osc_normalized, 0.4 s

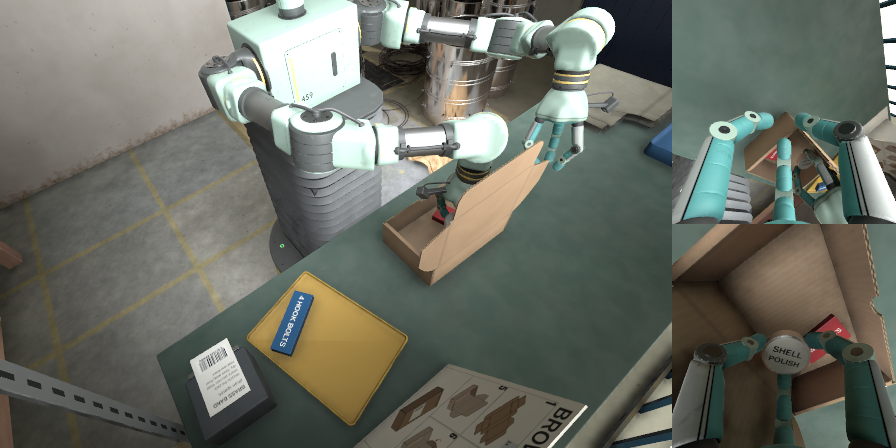R 575 26 864, 0 0 -100, -48 88 0, 50, tips 0 -31 147, 30 18 147, -29 17 147. L 618 241 944, 26 -24 -94, 95 -13 29, 29, tips 0 23 146, 20 -11 147, -20 -11 147. Base. Camera 838 -431 1503, -54 31 -78, 59 80 -10

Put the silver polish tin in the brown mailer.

[-0.002, 0.001, -0.281, 0.000, 0.000, 0.000, 0.50, 0.000, 0.000, 0.000, 0.000, 0.000, 0.000, 0.000, 0.000, 0.000, 0.000, 0.000, 0.000, 0.000, 0.000, 0.000, 0.59, 0.000, 0.000, 0.000, 0.000, 0.000, 0.000, 0.000, 0.000, 0.000, 0.000, 0.000, 0.000]
